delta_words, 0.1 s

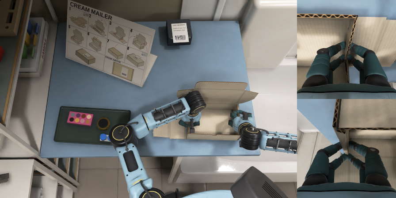R 395 1230 478, 9 72 68, -100 5 8, 4, tips 18 -9 131, 19 11 129, -19 6 130, -19 -4 130. L 178 1275 468, 0 100 0, -100 0 3, 0, tips 18 7 130, 19 -7 130, -19 -7 130, -19 7 130. Base. Camera 2159, 0 91 41, 100 0 0

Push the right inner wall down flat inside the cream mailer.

R left 1 down 16 tipnear 2 cw 4 tipright 4 close 4t501515493i500490496m500469479r500530479 L down 4 tipaway 0t500491496i500510496m499511495r500489495 B500500500
